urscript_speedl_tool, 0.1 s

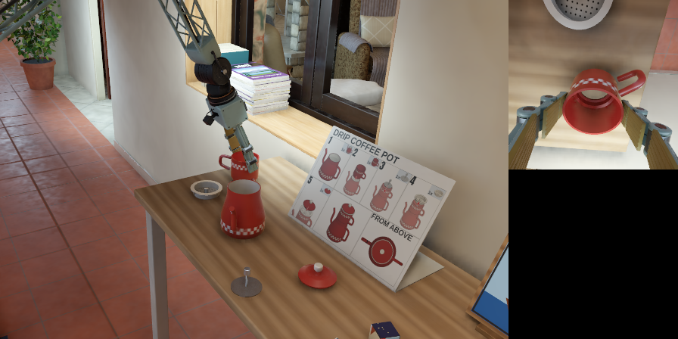R -3 700 1550, 31 94 17, -47 0 88, 94. Camera 774, 2 43 90, 100 -4 0

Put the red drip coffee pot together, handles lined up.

speedl(in_tool([-0.026, -0.007, -0.087, 0.00, 0.00, 0.00]), a=5)
rq_move(133)
